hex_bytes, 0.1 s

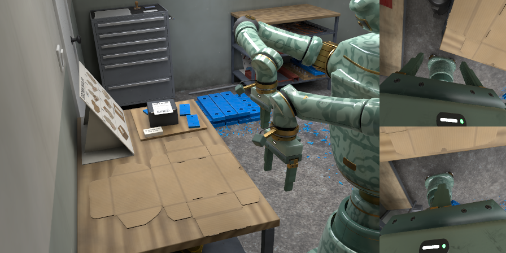R 209 573 1093, 0 100 0, -37 0 93, 0. L 200 593 834, -7 100 -2, -35 -1 94, 90. Base. Camera 736, -3 46 89, 100 6 0

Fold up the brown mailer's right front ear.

800800800800800800FFF8008008008008008002E98127E57FC
